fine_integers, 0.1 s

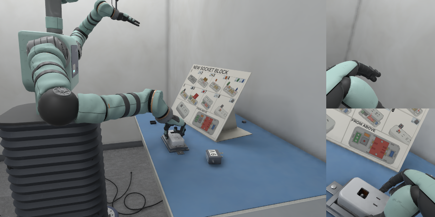R 464 -297 33, 0 34 -94, 100 0 0, 29, tips 13 11 105, 13 67 105, 6 38 53. L 404 355 498, 84 -33 -42, -34 -94 7, 81, tips 13 10 103, 18 -89 104, 3 -89 105. Base. Camera 248 -1066 373, 21 94 -28, 98 -22 -1
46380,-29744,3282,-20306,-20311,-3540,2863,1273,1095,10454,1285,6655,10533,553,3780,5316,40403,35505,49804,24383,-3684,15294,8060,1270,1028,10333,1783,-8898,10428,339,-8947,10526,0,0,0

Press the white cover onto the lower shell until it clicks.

46357,-29819,3034,-20308,-20311,-3540,1364,1379,3245,10041,1493,4561,10036,554,3788,5317,40414,35486,49806,24368,-3676,15304,8060,1270,1027,10333,1783,-8897,10428,340,-8946,10526,2,2,4
